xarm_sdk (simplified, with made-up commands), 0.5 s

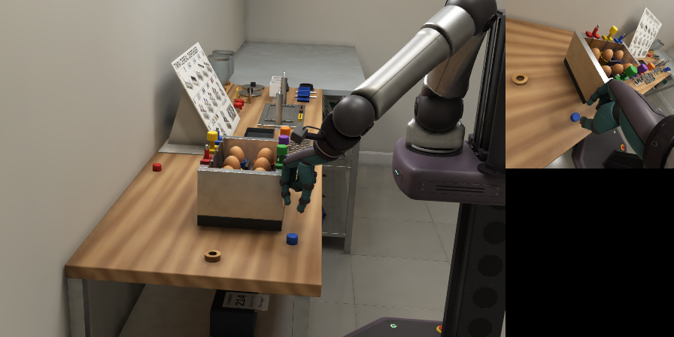R 396 373 92, 8 6 -100, 64 -77 0, 16, tips 16 25 125, 15 68 126, 6 44 74, -10 41 66, -21 40 59. Base. Camera 375 1628 593, 8 -94 -33, -99 -10 3
arm.set_servo_cartesian([396.3, 372.9, 91.7, 179.8, -5.7, 40.1])
arm.set_gripper_position(139)
arm.move_thumb(15.6, 25.2, 124.5)
arm.move_index(15.3, 68.3, 125.7)
arm.move_middle(6.3, 43.5, 74.1)
arm.move_ring(-9.6, 40.6, 66.2)
arm.move_little(-21.0, 39.6, 59.0)
base.move(0.0, 0.0, 0.0)

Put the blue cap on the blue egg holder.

arm.set_servo_cartesian([395.9, 372.5, 50.6, 180.0, -5.9, 40.1])
arm.set_gripper_position(137)
arm.move_thumb(15.4, 25.2, 125.1)
arm.move_index(15.2, 67.9, 125.7)
arm.move_middle(6.2, 43.6, 74.4)
arm.move_ring(-9.7, 40.7, 66.1)
arm.move_little(-20.8, 39.6, 59.0)
base.move(0.0, 0.1, 0.0)
